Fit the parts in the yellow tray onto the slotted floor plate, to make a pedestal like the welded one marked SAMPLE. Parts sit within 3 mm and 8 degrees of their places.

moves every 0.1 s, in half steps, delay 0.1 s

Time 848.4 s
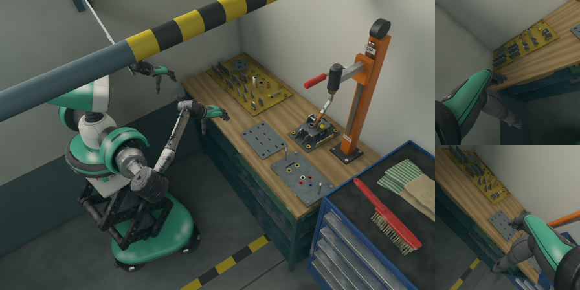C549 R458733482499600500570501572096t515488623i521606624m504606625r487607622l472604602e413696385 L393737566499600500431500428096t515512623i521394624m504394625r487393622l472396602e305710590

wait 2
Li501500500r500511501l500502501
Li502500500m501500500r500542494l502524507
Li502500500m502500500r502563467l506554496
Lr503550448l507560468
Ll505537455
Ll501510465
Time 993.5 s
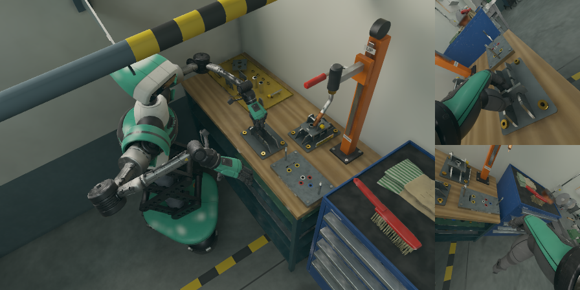C549 R479733410499600500600501499096t515488623i521606624m504606625r487607622l472604602e378696375 L507787522503600497450504587001t517460624i524444625m507445624r490458556l478459551e439737607

L503530504
L503526504
Lt500481492m499508496
hold
hold
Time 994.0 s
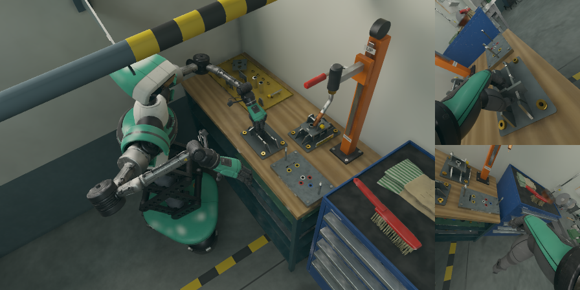C549 R479733410499600500600501499096t515488623i521606624m504606625r487607622l472604602e378696375 L507789522504600497450505587001t517461624i524445625m507446624r490457555l478459551e439738607

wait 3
L502512505
L502500505
L502490505
L501480503
L499472502
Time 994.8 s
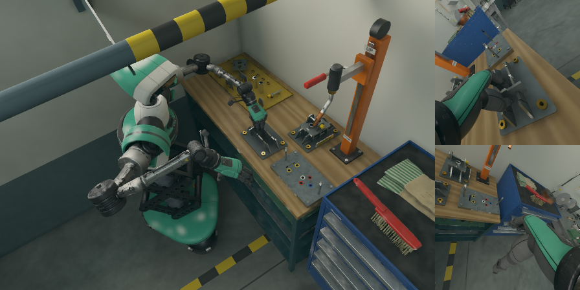C549 R480733410499600500600501499096t515488623i521606624m504606625r487607622l472604602e379697375 L507788522502600498450503587001t517461624i524445625m507445624r490457556l478459551e440737607

L497470501
L500474500499500502500
L502478501497502505500
L504484502494504511500
L505490503492506516500
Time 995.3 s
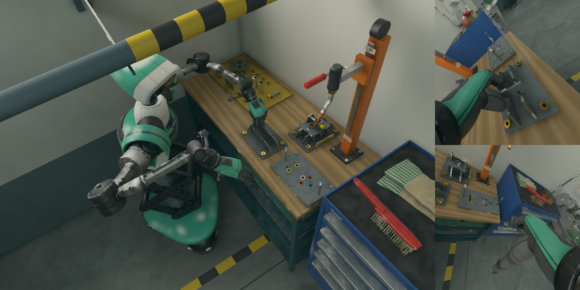C549 R480733410499600500600501499096t515488623i521606624m504606625r487607622l472604602e378696375 L507782523500600496451503587001t517461624i524445625m507446624r490457556l478459551e440736607

L506496501492506516500
L506498501494504512500
L502498501
hold
hold
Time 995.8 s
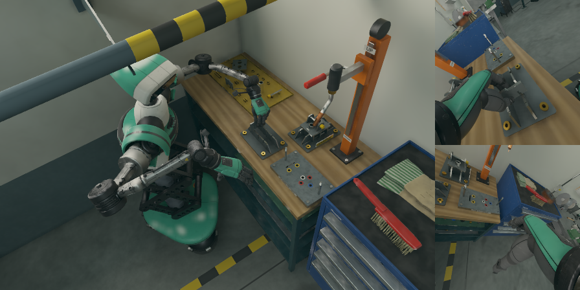C549 R480733410499600500600501499096t515488623i521606624m504606625r487607622l472604602e378696375 L508781523489599491454503589001t517461624i524445625m507446624r490457556l478459551e442737605

hold
hold
L500500500500502500500
L499500497501506498500
L499502497
L500506500
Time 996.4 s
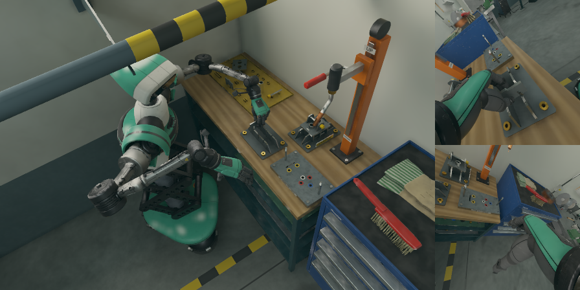C549 R480733410499600500600501499096t515488623i521606624m504606625r487607622l472604602e378696375 L508781522490599491456503590001t517461624i524445625m507446624r490457556l478459551e442737604

L500508500e502496501
L498508499
L500508500
L500510500
L500510500
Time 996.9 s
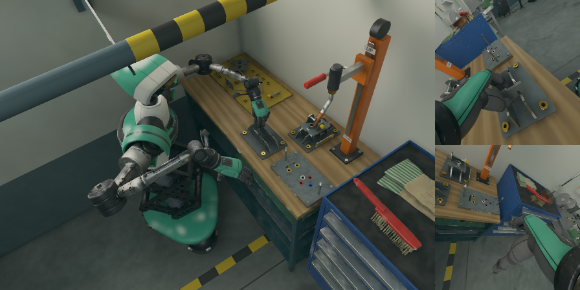C549 R480733410499600500600501499096t515488623i521606624m504606625r487607622l472604602e378697375 L508784522489599491456503590001t517461624i524445625m507446624r490457556l478459551e443737604

L498510499
L498510499
L500510500
L500510500
L497508501
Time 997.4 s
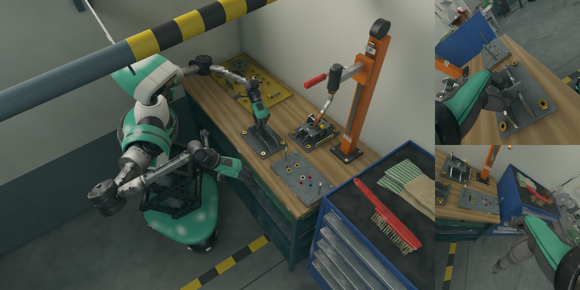C549 R480733410499600500600501499096t515488623i521606624m504606625r487607622l472604602e378697375 L508788522489599491456503590001t517461624i524445625m507446624r490457556l478459551e442739604

L497508501
L500510500
L500512500
L500510500
L500508500
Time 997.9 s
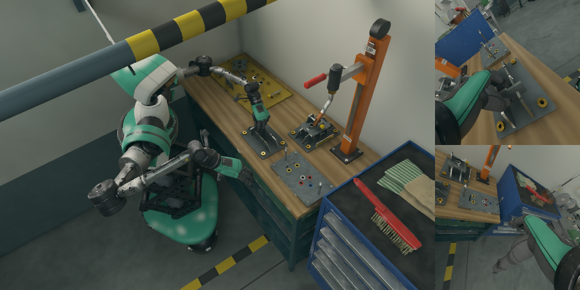C549 R480733410499600500600501499096t515488623i521606624m504606625r487607622l472604602e378697375 L508791522489599491456503590001t517461624i524445625m507446624r490457556l478459551e442740604

L500508500
L499510502
L499510502
L500510500
L498508499
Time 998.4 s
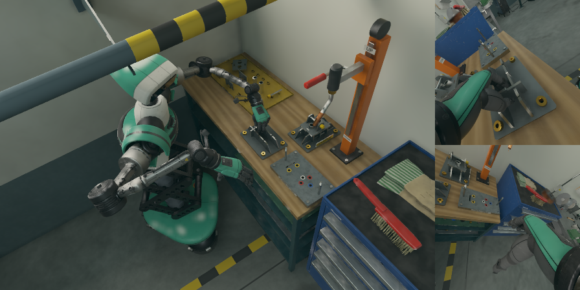C549 R480733410499600500600501499096t515488623i521606624m504606625r487607622l472604602e378697375 L508794522489599491456503590001t517461624i524445625m507446624r490457556l478459551e442741603

L498506499
hold
L499504502
hold
hold
L500498500500500500500
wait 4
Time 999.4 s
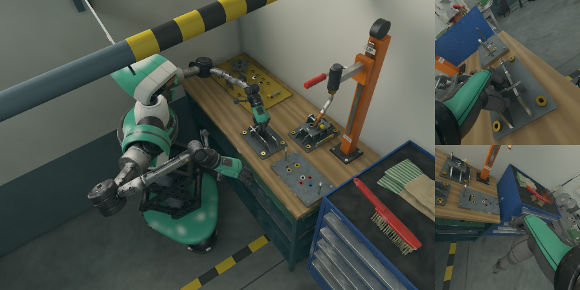C549 R480733410499600500600501499096t515488623i521606624m504606625r487607622l472604602e378697375 L508794522490599491456504590002t517462624i523444625m507445624r490457556l478459551e442741603

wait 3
Lt501484494i498508497m499507497
Lt500494498i499503499m500503499
Lt500501500i500499500m500499500
Lt500501500i500499500m500499500
Lt500501500i500498500m500498500
Lt500502500i500498500m500498500
Lt500503500i500497500m500497500
Li500498500m500499500
hold
hold
L500498500
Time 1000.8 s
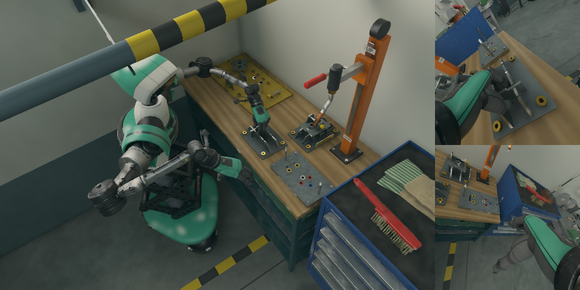C549 R480733410499600500600501499096t515488623i521606624m504606625r487607622l472604602e378697375 L508794522490599491456504590010t517466625i524440625m507442624r490457556l478459551e442741603

L498480499
L497456501
L498428508t499500500m500499500r500501502l500501501
L498412517502496501500t499502500i500499500m500497501r500503503l501503503
L496428547502482501500t498503500i500498500m499496501r500502506l501502505
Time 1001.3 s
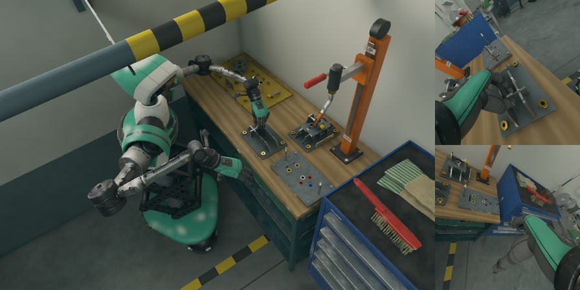C549 R480733410499600500600501499096t515488623i521606624m504606625r487607622l472604602e378697375 L508780524490599491455503589011t517466625i524440625m507441625r490459558l478460552e441737606

L490458580504470502500i500498500r500501504
L488482602504464500500r500500503e432470557
L486496605504460500500r500500502l500500502
L485504607504458502500r500500502
L488506606504458502500r500500502l500500502
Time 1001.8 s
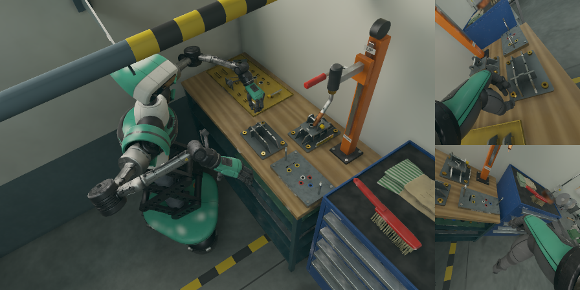C549 R480733410499600500600501499096t515488623i521606624m504606625r487607622l472604602e378696375 L505775550493599492427500569016t515469625i524438625m506438625r490460563l478461557e424730619

L488504606504456500500r500500502
L488504606504456500500r500500502l501500502
L487504608504456500500
L486504605504456500500
L486504605504456500500
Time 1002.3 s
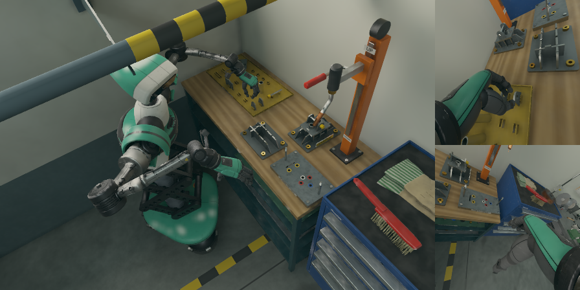C549 R480733410499600500600501499096t515488623i521606624m504606625r487607622l472604602e378696375 L501776579496600493406499533016t515469625i524438625m506438625r490460566l479461560e404723626

L488504606504456500500
L488506606504454500500
L486504605504454500500
L486504605505456503500
L488504606505458503500e474496502
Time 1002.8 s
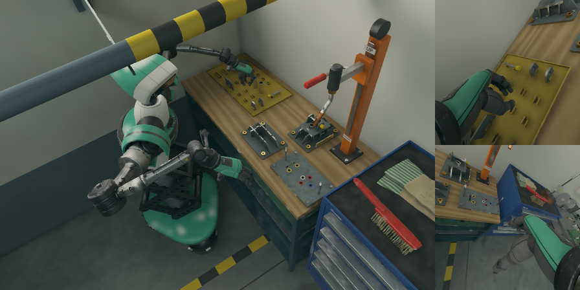C549 R480733410499600500600501499096t515488623i521606624m504606625r487607622l472604602e378696375 L498778608498600496400498490016t515469625i524438625m506438625r490460566l479461560e393718627

L489504605504458500500
L486504605504458500500
L486506601504460500500
L488504593504464500500
L493508566504476500500
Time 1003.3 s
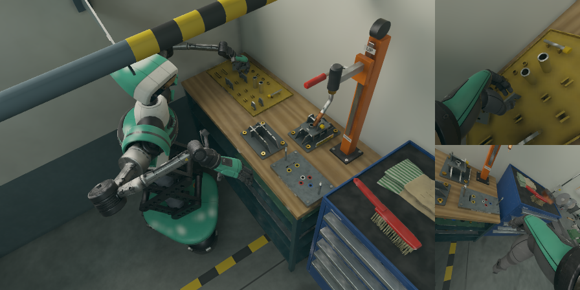C549 R480733410499600500600501499096t515488623i521606624m504606625r487607622l472604602e378697375 L494779636499600498411498454016t515469625i524438625m506438625r490460566l479461560e389717627

L497512537503488499500
L499512515502494501500
L499506506
hold
hold
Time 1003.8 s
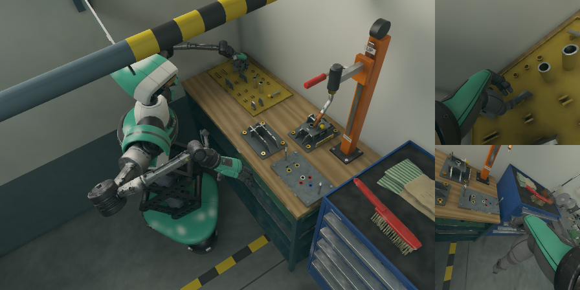C549 R480733410499600500600501499096t515488623i521606624m504606625r487607622l472604602e378697375 L494781641499600500414499449016t515469625i524438625m506438625r490460566l479461560e390717627

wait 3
L498522499
L498542499501498498500
L500548500
L500542500t500496500i500502500m500503500
L500532500t500494500i500505500m500505500
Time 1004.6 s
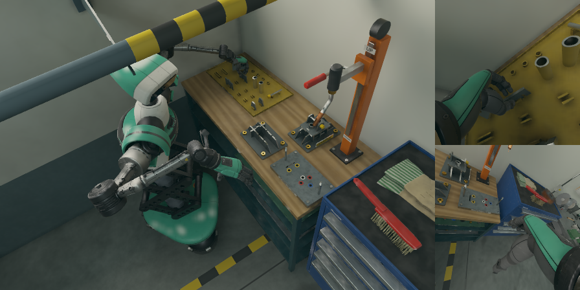C549 R480733410499600500600501499096t515488623i521606624m504606625r487607622l472604602e378697375 L494789641499600500415500448016t515469625i524438625m506438625r490460566l479461560e391718627

L500520500m500505500
L500510500t500495500i500505500m500505500
Lt500495500i500505500m500505500
Lt500495500i500505500m500506500
Lt500495498i499502499m500502498
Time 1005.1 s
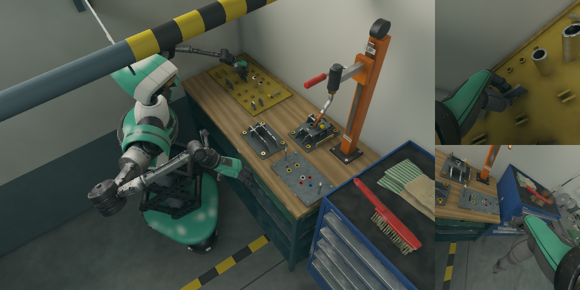C549 R480733410499600500600501499096t515488623i521606624m504606625r487607622l472604602e378697375 L494793641500600500415500448003t515463625i524444626m506444626r490460566l479461560e392719627

L498500499t501487495i499504498m500505497r500500498l500500498
Lt502479491i498507496m499508495r500500497l500500497
Li498509496m499509495
L500494500t502480492i498510496m499510495r500500497l501500497
L500488500t502481492i498511496r500500497
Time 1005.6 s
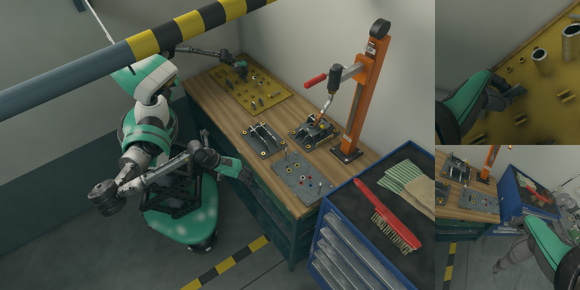C549 R480733410499600500600501499096t515488623i521606624m504606625r487607622l472604602e378697375 L494793641499600500415500448001t515460624i524444625m506445625r490460563l479461557e392719627

L500478500l501499498
L498466499m500510495r500500497l500500498
L501446494500502500500
L504432484498506499500r500499497l500500498
L508444450498516499500
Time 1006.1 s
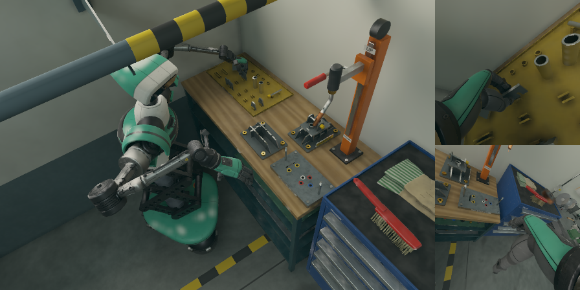C549 R480733410499600500600501499096t515488623i521606624m504606625r487607622l472604602e378697375 L494784640500600500414500449001t515460624i524445625m506445625r491460559l479461553e389717627

L511466413500528500500
L516482396500534500500r499499499l500499499
L518488392498536499500
L516492391498538499500
L515492393498538499500r500498499l500499499
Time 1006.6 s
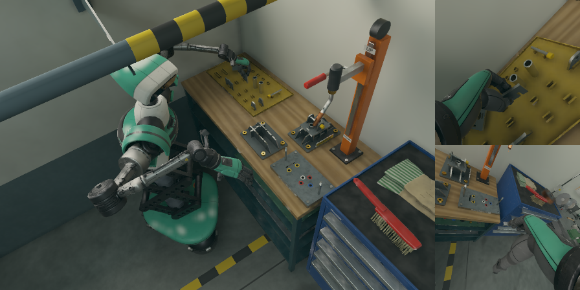C549 R480733410499600500600501499096t515488623i521606624m504606625r487607622l472604602e379697375 L497777616500600500403500475001t515460624i524445625m506445625r490459557l479460552e392718627

L516492391498538499500
L516492391498538499500
L515490393499540497500
L513492392499540497500
L516492391496540498500
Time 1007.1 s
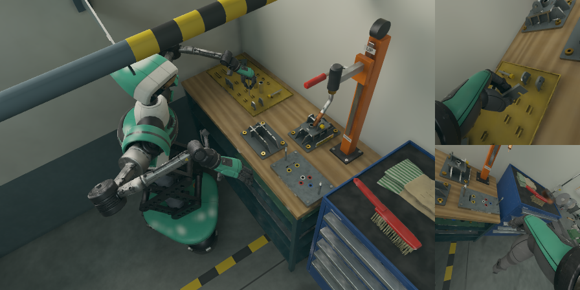C549 R480733410499600500600501499096t515488623i521606624m504606625r487607622l472604602e379697375 L502775586501600499401501511001t515460624i524445625m506445625r490457556l478459551e402723626

L516492391496540498500e558518487
L516490391498538499500e562512485
L516490391499538497500e567516479
L515494393498540499500
L515490393498538499500
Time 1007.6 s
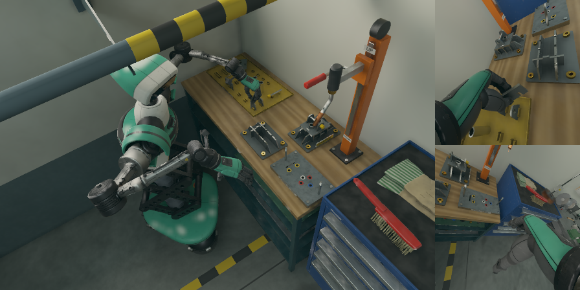C549 R480733410499600500600501500096t515488623i521606624m504606625r487607622l472604602e379697375 L506774557501600497412502547001t515460624i524445625m506445625r490457556l478459551e420728621

L516490391499538497500
L514490390499538497500
L515490393498536499500
L514492395498536499500
L514500399497534496500e563510440
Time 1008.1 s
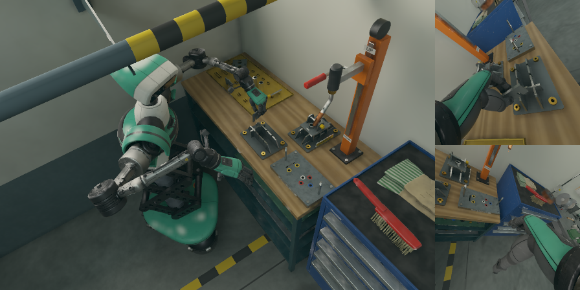C549 R480733410499600500600501499096t515488623i521606624m504606625r487607622l472604602e379697375 L511772527500600496434503575001t515460624i524445625m506445625r490457556l478459551e441734607

L512508412497528496500e552508443
L507518447498516499500
L500526482
L498522499
L499510502
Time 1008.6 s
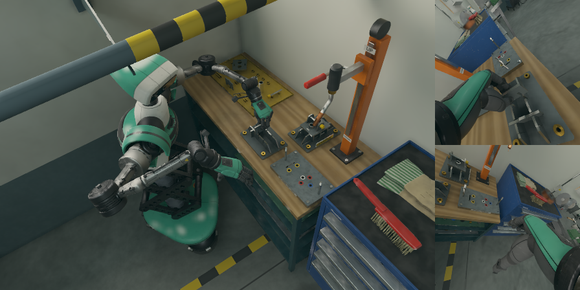C549 R480733410499600500600501499096t515488623i521606624m504606625r487607622l472604602e379697375 L513777512500600495448504585001t515460624i524445625m506445625r490457556l478459551e448736599

hold
L500500500
hold
hold
hold
L498504504502506496500
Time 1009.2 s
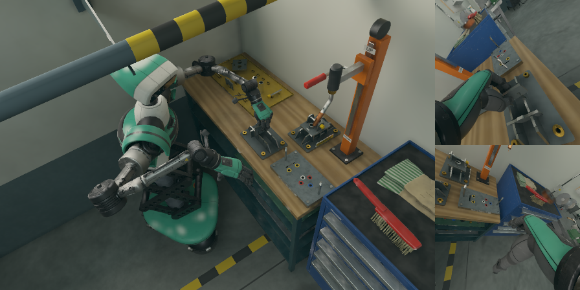C549 R480733410499600500600501499096t515488623i521606624m504606625r487607622l472604602e379697375 L513778512500600495448505585001t515460624i524445625m506445625r490457556l478459551e448737599

L500510504505510496500
L500510504
L499508502
L500514500
L500518500
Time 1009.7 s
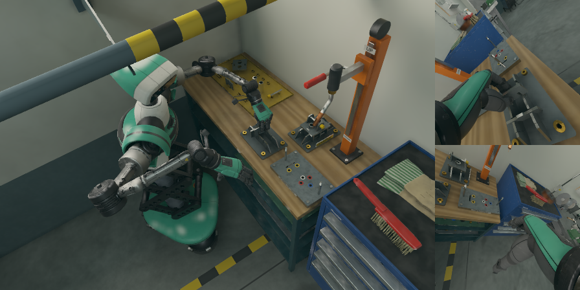C549 R480733410499600500600501499096t515488623i521606624m504606625r487607622l472604602e379697375 L513780513502600497452504587001t515460624i524445625m506445625r490457556l478459551e447738599

L499520502
L497518501
L498516499
L500514500
L500516500
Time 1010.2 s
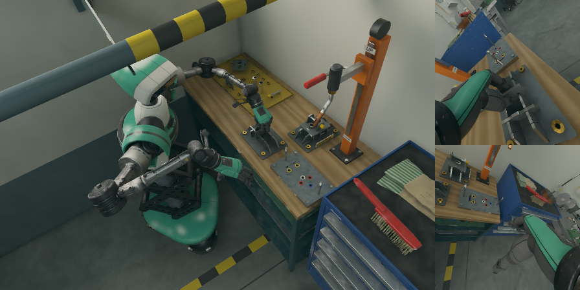C549 R480733410499600500600501499096t515488623i521606624m504606625r487607622l472604602e379697375 L513786513502600497452504587001t515460624i524445625m506445625r490457556l478459551e447740599

L500518500
L499524502
L499522502
L497516501
L497510501
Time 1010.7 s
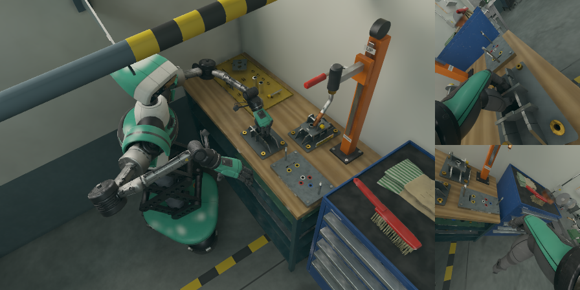C549 R480733410499600500600501499096t515488623i521606624m504606625r487607622l472604602e378697375 L513791513502600496452504587001t515460624i524444625m506444625r490457556l478459551e446742598

L499506502t503482493
L499502502
hold
hold
L500498500
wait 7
Lt502487495i498508497m499508496
Lt500496499i499502499m500502499
Lt500501500i500499500m500499500
Lt500501500i500499500m500499500
Lt500502500i500498500m500498500
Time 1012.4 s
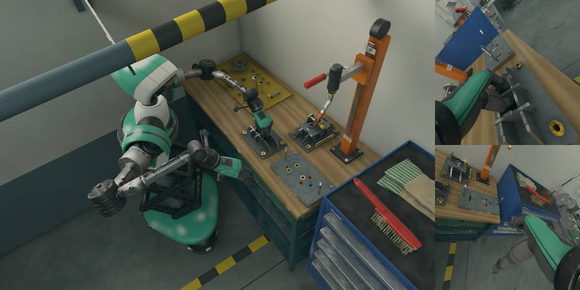C549 R480733410499600500600501499096t515488623i521606624m504606625r487607622l472604602e379697375 L513792513502600497452504587005t516462624i524443626m506443626r490457556l478459551e446742598

Lt500502500i500498500m500498500
Lt500504500i500496500m500496500
Li500498500m500497500r500502502l500501501
Lr500501504l500501503
Lr500503505l501502506
L500494500r500501506
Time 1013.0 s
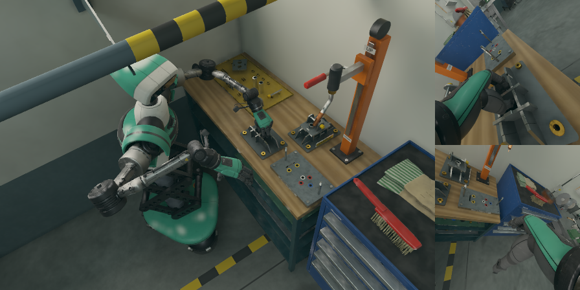C549 R480733410499600500600501499096t515488623i521606624m504606625r487607622l472604602e379697375 L513792513502600497452504587012t515466624i524440626m506439626r490458559l478460553e446742598

L500474500r500500504l500500503
L499446502m500501500r500499503l500500503
L497418505r500500502l500500502
L492406516500494500500t500502500i500498500m500499500r500500502
L481426549500482500500l500500501
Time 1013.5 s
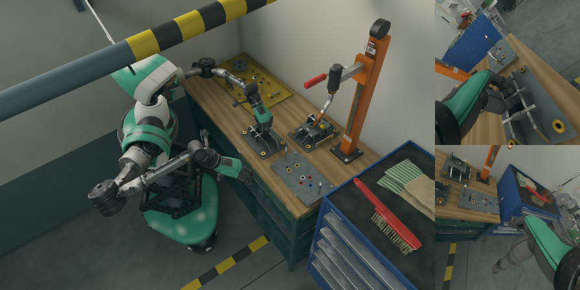C549 R480733410499600500600501499096t515488623i521606624m504606625r487607622l472604602e379697375 L513779513502600496451504587012t515466624i524440626m506440626r490459565l478461559e446737600

L471458582501470503500r500500501
L466484600501464503500e427474571
L465500603499460502500e418474568
L462506604499460502500
L462508604501460503500
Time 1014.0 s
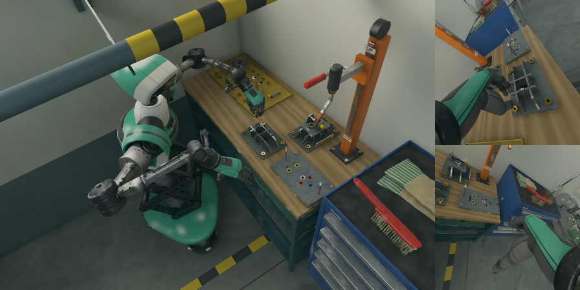C549 R480733410499600500600501500096t515488623i521606624m504606625r487607622l472604602e379697375 L504771537503600497427504568015t515468624i524438626m506438626r490459566l478461560e426730618

L465506603501458503500
L465506603501456503500
L462508604501456503500
L462506604501458503500
L462506604503458504500
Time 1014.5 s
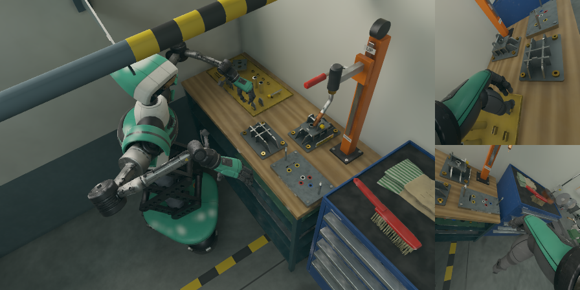C549 R480733410499600500600501500096t515488623i521606624m504606625r487607622l472604602e379697375 L494773565502600498406503533015t515468624i524438626m506438626r490459566l478461560e401722627

L465506603501456503500
L465508603501456503500
L462506604501458503500e431476494
L464506605501458503500
L464506605501458503500
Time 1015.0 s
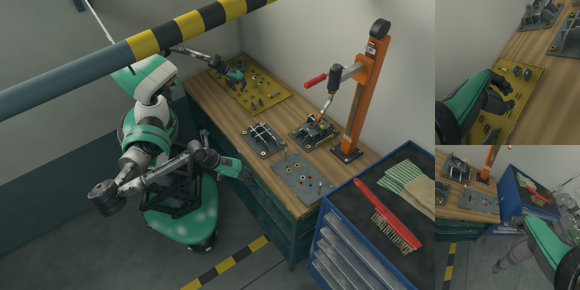C549 R480733410499600500600501499096t515488623i521606624m504606625r487607622l472604602e378696375 L484775593501600499400501493015t515468624i524438626m506438626r490459566l478461560e380714626

L462508604501458503500
L463506602501460503500
L465506599501462503500
L470506588502466501500
L479510561502478501500
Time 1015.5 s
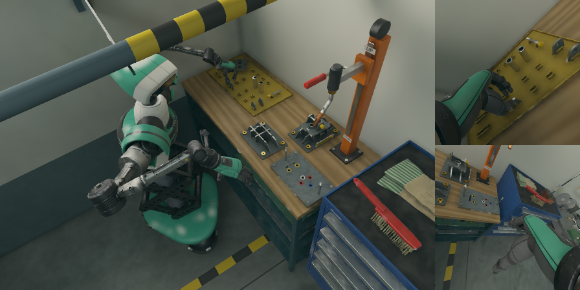C549 R480733410499600500600501499096t515488623i521606624m504606625r487607622l472604602e378696375 L474777621500600499410499456015t515468624i524438626m506438626r490459566l478461560e369708623

L488514532502488501500
L495510513
L499504506
hold
hold
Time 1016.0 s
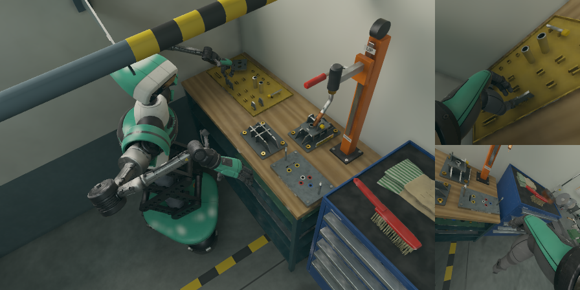C549 R480733410499600500600501499096t515488623i521606624m504606625r487607622l472604602e378696375 L472779628499600500414499449015t515468624i524438626m506438626r490459566l478461560e369708622

hold
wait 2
L499524497499498502500e505510503
L497548496
L499556497
L500552500t500497500i500503500m500504500
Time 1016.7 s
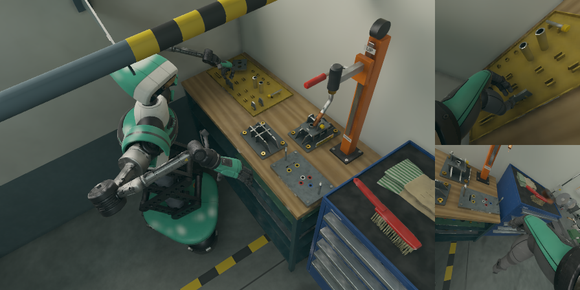C549 R480733410499600500600501500096t515488623i521606624m504606625r487607622l472604602e378697375 L471786627498600500415498448015t515468624i524438626m506438626r490459566l478461560e371710623

L498540499t500495500i500506500m500506500
L498524499t500495500m500506500
L500510500t500495500i500506500m500506500
L500502500t500495500i500506500m500500499
Lt499500500
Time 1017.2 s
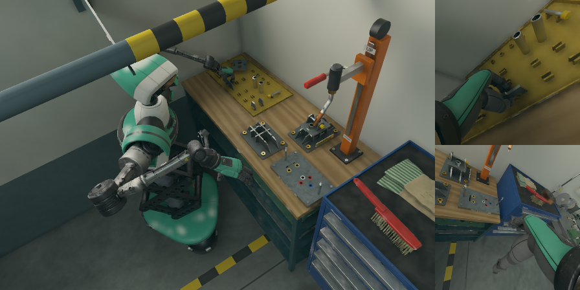C549 R480733410499600500600501499096t515488623i521606624m504606625r487607622l472604602e378697375 L471793627499600500414499448004t515463625i524444626m506444626r490459566l478461560e373711624

Lt500493497i499504498m500505497r500500499l501500499
Lt501485494i497508496m499510497r500500497l501500497
Lt502480492i497510495m499511496
Lr500500497l501500497
L498494499r500500497l501500498
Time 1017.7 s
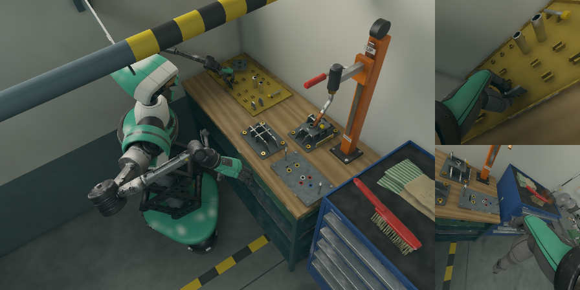C549 R480733410499600500600501499096t515488623i521606624m504606625r487607622l472604602e379697375 L471793627499600500415499448001t515461624i524445625m506445625r490459563l479461557e373711624

L498488499m499510495l500500498
L500478500i498510496r500500497l500500498
L501466498
L504450488500504500500r500499497l500499498
L509442473500508500500
